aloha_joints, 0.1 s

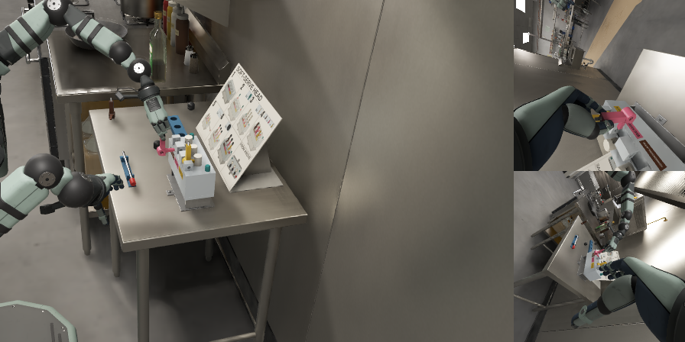R joints 126 102 95 111 84 -43 -137, 344 -382 1133, 33 16 -93, 31 91 27, 81, tips 13 -10 103, 18 89 104, 3 90 105, -11 90 102. L joints 128 16 45 90 10 -24 -93, 557 -8 1070, 35 -1 -94, 2 100 0, 5, tips 13 -26 104, 14 -49 105, 6 -37 53, -8 -36 47. Torso joints 764. Base. Camera 212 -1439 1954, 35 75 -56, 93 -36 10
[2.242, 0.280, 0.784, 1.579, 0.181, -0.419, -1.625, 0.06, 0.013, -0.026, 0.104, 0.014, -0.049, 0.105, 0.006, -0.037, 0.053, -0.008, -0.036, 0.047, 2.193, 1.777, 1.661, 1.933, 1.474, -0.758, -2.395, 1.00, 0.013, -0.010, 0.103, 0.018, 0.089, 0.104, 0.003, 0.090, 0.105, -0.011, 0.090, 0.102, 0.764, 0.000, 0.000, 0.000]

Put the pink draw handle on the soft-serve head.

[2.233, 0.274, 0.782, 1.561, 0.178, -0.426, -1.628, 0.00, 0.015, -0.037, 0.101, 0.015, -0.038, 0.101, 0.006, -0.037, 0.054, -0.008, -0.035, 0.047, 2.193, 1.776, 1.661, 1.932, 1.474, -0.758, -2.395, 1.00, 0.013, -0.010, 0.103, 0.018, 0.089, 0.104, 0.003, 0.090, 0.105, -0.011, 0.090, 0.102, 0.764, 0.000, 0.000, 0.000]
